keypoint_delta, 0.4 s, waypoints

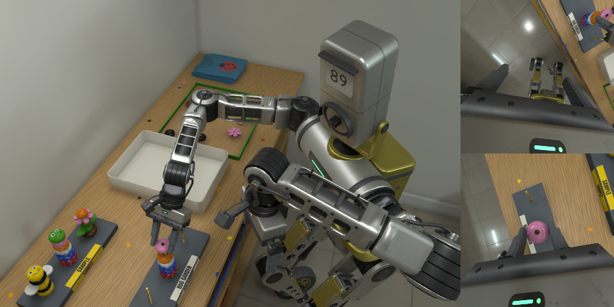R -179 905 596, -22 87 -45, -89 0 45, 44. L 63 669 448, 0 100 0, -33 0 95, 110. Base. Camera 1069, 0 69 73, 100 -1 0

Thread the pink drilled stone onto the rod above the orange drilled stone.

R500507499493501503506500496 L500500500 B500500500
